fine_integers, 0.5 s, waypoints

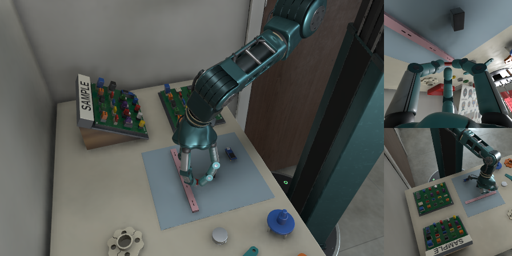R 333 262 822, -1 39 -92, -59 74 32, 11, tips 0 -17 152, 16 9 152, -5 3 148. Base. Camera 309 686 1370, 5 -74 -67, -100 -6 0
33293,26201,82176,-9254,28185,5798,1105,0,-1725,15195,1568,905,15228,-530,306,14796,0,0,0

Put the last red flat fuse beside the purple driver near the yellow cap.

32789,25934,82074,-4207,29438,3681,0,0,-1060,14877,608,357,14716,-501,313,14763,-26,0,4
